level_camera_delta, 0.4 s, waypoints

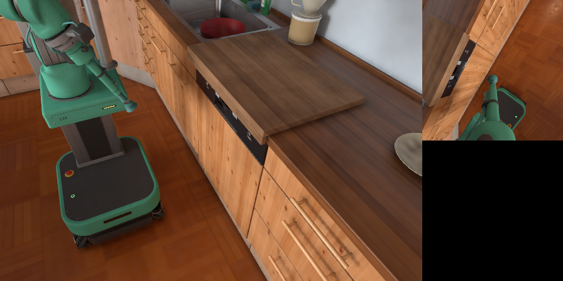R -194 441 567, 41 90 14, -36 31 -88, 40. Camera 1498, 1 70 71, 100 -2 0

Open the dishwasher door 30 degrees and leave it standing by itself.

R620602539512488457500
